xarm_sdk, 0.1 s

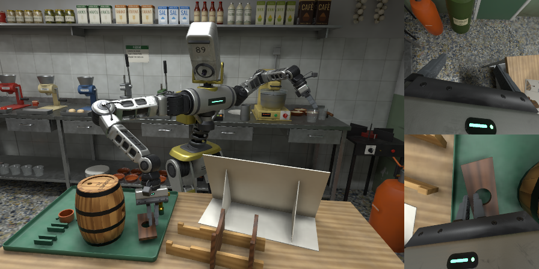R 292 -486 836, 23 -11 -97, -44 -90 0, 10. L 375 473 1167, 55 29 -78, 46 -89 0, 110. Base. Camera 987 -884 1403, -71 64 -29, 67 75 2
right.set_servo_cartesian([292.5, -485.6, 835.7, -180.0, -15.0, -26.3])
right.set_gripper_position(81)
left.set_servo_cartesian([374.8, 473.3, 1166.9, 179.8, -38.4, 27.8])
left.set_gripper_position(850)
base.move(0.0, 0.0, 0.0)

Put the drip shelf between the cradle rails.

right.set_servo_cartesian([297.7, -484.4, 862.7, -180.0, -15.0, -27.3])
right.set_gripper_position(0)
left.set_servo_cartesian([374.7, 473.5, 1166.8, 179.8, -38.4, 27.8])
base.move(-0.2, 0.0, 0.0)
